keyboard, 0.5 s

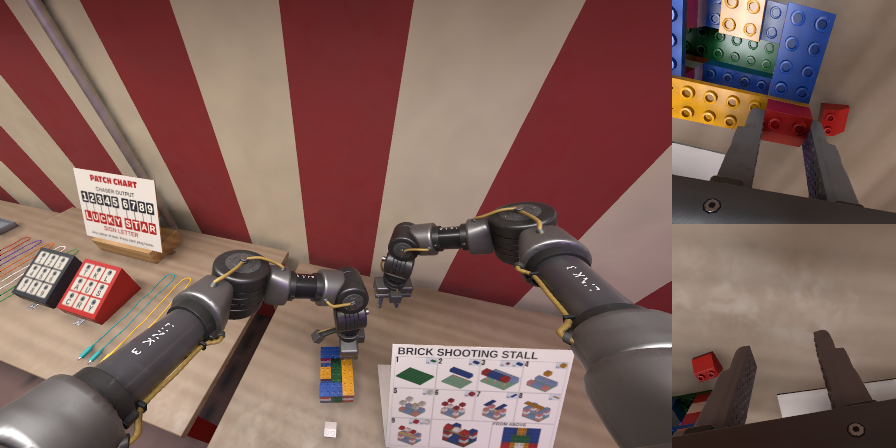R 175 693 404, 0 100 0, 100 0 3, 46. L 32 730 277, 0 100 0, -2 0 100, 30. Base. Head -6 40. Camera 825, 0 64 76, 100 0 0

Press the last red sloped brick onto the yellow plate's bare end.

R> a8 f3 s4 e10 L> a4 r21 s3 z15
